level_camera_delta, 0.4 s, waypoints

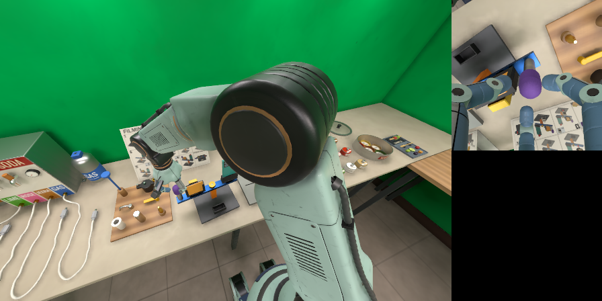R -196 519 311, 1 100 4, -81 -2 58, 42, tips 0 -29 146, 25 14 146, -25 14 147. Base. Head -19 46. Camera 1520, 0 72 70, 100 0 0

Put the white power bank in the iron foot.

R634508450498503500500t500500500i500500500m500500500
